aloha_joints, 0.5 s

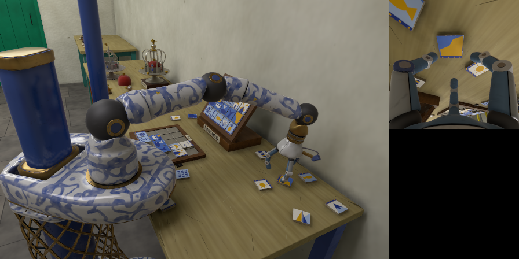R joints -52 79 -61 54 66 82 142, 568 315 46, -13 4 -99, -73 -68 7, 71, tips 0 -44 147, 38 22 146, -37 21 147. Torso joints 584. Base. Camera 423 -533 626, -20 86 -47, 97 25 4
[-0.910, 1.387, -1.066, 0.935, 1.160, 1.424, 2.476, 0.50, 0.000, -0.044, 0.147, 0.038, 0.022, 0.146, -0.037, 0.021, 0.147, 0.584, 0.000, 0.000, 0.000]

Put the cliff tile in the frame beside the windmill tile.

[-0.916, 1.425, -1.039, 0.925, 1.169, 1.382, 2.482, 0.45, 0.000, -0.039, 0.147, 0.033, 0.019, 0.146, -0.033, 0.019, 0.147, 0.584, 0.000, 0.000, 0.000]
